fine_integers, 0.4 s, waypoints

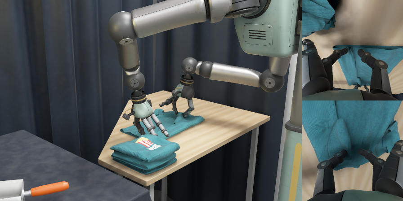R 512 -110 788, 16 2 -99, 98 9 16, 27, tips 0 -23 145, 23 101 131, 0 21 147, -23 98 133. L 468 186 780, -9 -19 -98, 99 -12 -7, 25, tips 0 22 145, 23 -97 134, 0 -20 146, -23 -101 131. Base. Camera -479 1261 1353, 62 -73 -29, -76 -65 1
51225,-10974,78773,20466,22359,1877,2692,0,-2323,14500,2303,10090,13076,0,2139,14655,-2303,9771,13343,46794,18554,78036,22724,20324,-3015,2494,0,2220,14468,2303,-9711,13394,0,-2045,14636,-2303,-10103,13064,0,0,0

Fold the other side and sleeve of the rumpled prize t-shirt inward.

57827,-9915,83171,22938,21475,135,2669,0,-2368,14513,2303,10318,12852,0,2157,14637,-2303,10254,12857,52697,18365,82205,21367,21373,-2245,2471,0,2203,14465,2303,-10178,12982,0,-2032,14642,-2303,-10296,12906,67,0,0
